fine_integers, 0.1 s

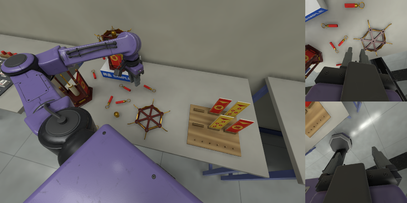R 330 -419 354, 0 0 -100, 0 -100 0, 94. L 398 377 221, -1 1 -100, -12 -99 -1, 25. Base. Head 37 57. Camera 106 42 711, 43 33 -84, 61 -80 0
32983,-41932,35373,-31412,-22,-43,9400,39771,37739,22081,-31295,1859,132,2550,0,0,0,6505,10005

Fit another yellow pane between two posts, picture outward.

32979,-41955,35363,-31406,-27,-44,9400,42060,30941,21971,-31092,4453,36,2550,12,0,4,6502,10005
